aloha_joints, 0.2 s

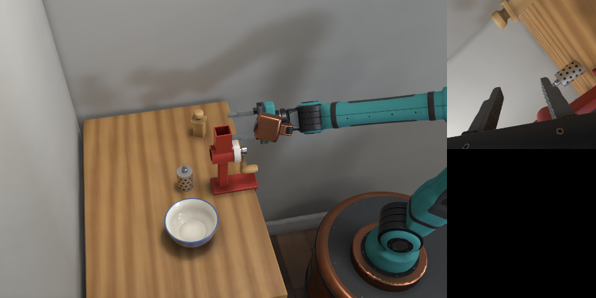R joints 45 -21 133 -52 -25 -16, 510 -345 127, 90 -43 -10, 11 44 -89, 55. Base. Camera 1031 527 1122, -33 -59 -73, -87 49 0
[0.787, -0.375, 2.322, -0.916, -0.431, -0.272, 0.50, 0.000, 0.000, 0.000]

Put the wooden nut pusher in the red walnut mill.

[0.710, -0.329, 2.227, -0.609, -0.048, -0.269, 0.50, 0.000, 0.000, 0.000]
